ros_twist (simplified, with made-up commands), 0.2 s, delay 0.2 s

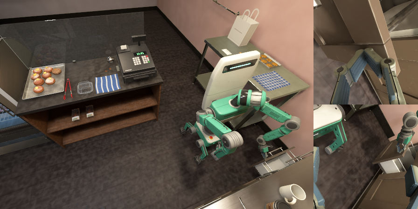R 295 -111 608, -20 84 -51, 71 48 51, 116. L 506 369 411, 74 4 -67, 66 -19 72, 0. Base. Camera 492 -960 1921, -55 25 -80, 35 93 4

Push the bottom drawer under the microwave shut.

right_twist: {linear: {x: 0.000, y: 0.000, z: 0.000}, angular: {x: 0.00, y: 0.00, z: 0.00}}
right_gripper: {position: 0.116}
left_twist: {linear: {x: 0.166, y: -0.002, z: -0.001}, angular: {x: 0.00, y: 0.00, z: 0.00}}
left_gripper: {position: 0.000}
cmd_vel: {linear: {x: 0.000, y: 0.000}, angular: {z: 0.00}}
